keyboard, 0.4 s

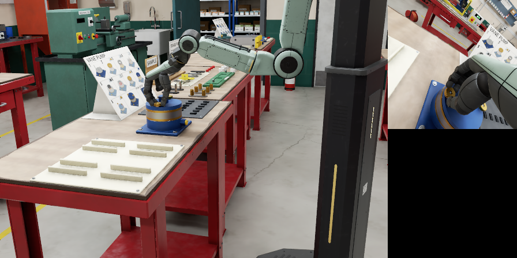R -143 372 1526, -4 100 3, -87 -5 49, 18, tips 13 38 147, 31 75 149, 8 75 149, -13 51 67. Base. Camera 490, -1 30 95, 100 2 0

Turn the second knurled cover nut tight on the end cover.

> e6 x18 thumb 1 2 0 index 0 -3 0 middle 0 -2 0
